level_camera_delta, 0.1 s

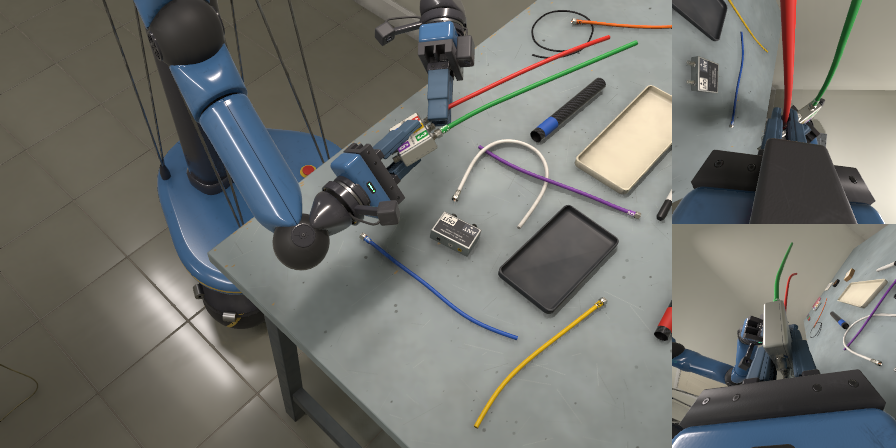R 103 711 630, 71 -14 69, 53 75 -40, 24. L 141 709 671, -7 36 -93, -34 -88 -32, 10. Base. Camera 932, -1 83 56, 100 1 0

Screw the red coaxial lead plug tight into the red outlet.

R500498500501500499477 L501501499478511492490 B500500500
